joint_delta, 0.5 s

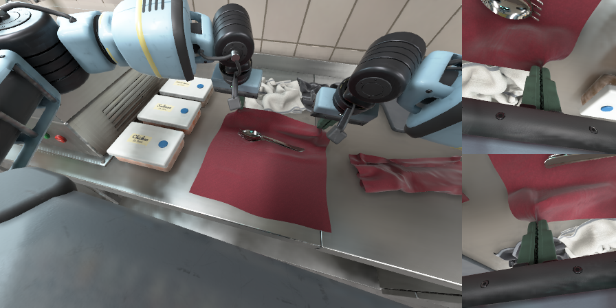R joints 121 32 -88 103 70 -84 71, 578 -118 75, 41 2 -91, -2 100 1, 2. L joints 127 30 -94 97 -102 82 -111, 589 118 77, 34 0 -94, -1 100 0, 2. Torso joints 381. Base. Head 17 54. Camera 191 20 394, 56 17 -81, 30 -95 0

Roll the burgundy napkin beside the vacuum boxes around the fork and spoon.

R495479512443532489458498 L501501501505499500500498 B500500500 E502499
